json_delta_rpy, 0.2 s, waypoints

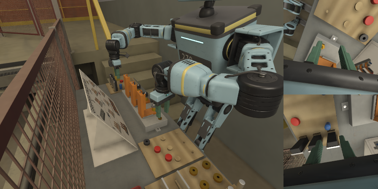R 469 -324 115, -1 0 -100, -1 100 0, 42. L 391 168 106, -1 1 -100, 96 28 -1, 42. Base. Camera 683 643 546, -32 -79 -52, -92 40 -4

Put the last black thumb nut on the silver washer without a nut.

{"right": {"position": {"x": 0.7, "y": 0.0, "z": 1.0}, "rotation": {"roll": 0.0, "pitch": -0.4, "yaw": -0.5}}, "left": {"position": {"x": 15.9, "y": 24.9, "z": -8.4}, "rotation": {"roll": 0.1, "pitch": -0.2, "yaw": 22.0}}, "base": {"forward": 0.2, "left": -0.3, "turn_left": 0.0}}
